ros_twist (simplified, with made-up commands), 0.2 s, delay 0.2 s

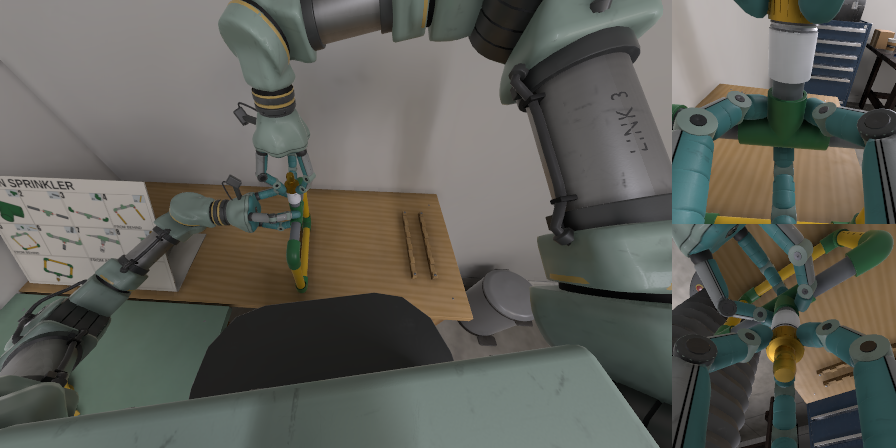R 448 43 289, -3 1 -100, 36 -93 -2, 23, tips 0 -18 146, 18 9 146, -17 11 146. L 449 46 202, -7 -100 -3, -83 4 56, 29, tips 0 23 146, 20 -8 146, -20 -12 145. Base. Head -7 53. Camera 100 -7 603, 60 -7 -80, -12 -99 0

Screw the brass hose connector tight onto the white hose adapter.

right_twist: {linear: {x: 0.000, y: -0.002, z: 0.004}, angular: {x: -0.09, y: 0.02, z: -1.90}}
right_gripper: {position: 0.008}
right_thumb: {thumb_x: 0.000, thumb_y: -0.014, thumb_z: 0.007}
right_index: {index_x: 0.015, index_y: 0.013, index_z: 0.012}
right_middle: {middle_x: -0.020, middle_y: 0.007, middle_z: 0.012}
left_twist: {linear: {x: 0.000, y: 0.000, z: 0.000}, angular: {x: 0.00, y: 0.00, z: 0.00}}
left_gripper: {position: 0.014}
left_thumb: {thumb_x: 0.000, thumb_y: 0.000, thumb_z: 0.000}
left_index: {index_x: 0.000, index_y: 0.000, index_z: 0.000}
left_middle: {middle_x: 0.000, middle_y: 0.000, middle_z: 0.000}
cmd_vel: {linear: {x: 0.000, y: 0.000}, angular: {z: 0.00}}
head: {pan: 0.00, tilt: 0.00}
